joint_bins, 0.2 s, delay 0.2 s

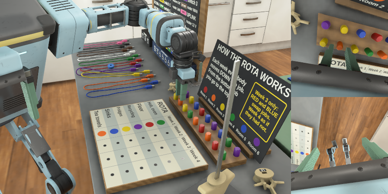R joints 151 27 -94 94 -64 97 -113, 493 -108 1043, 0 0 -100, 0 -100 0, 110. L joints 6 90 19 107 88 -83 78, 407 522 802, 0 0 -100, 87 -49 -1, 30. Torso joints 321. Base. Camera 917 -196 1307, -60 62 -51, 72 69 -1

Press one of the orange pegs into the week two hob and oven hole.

128 128 128 128 128 128 128 255 124 131 125 127 128 136 128 69 128 128 128 128
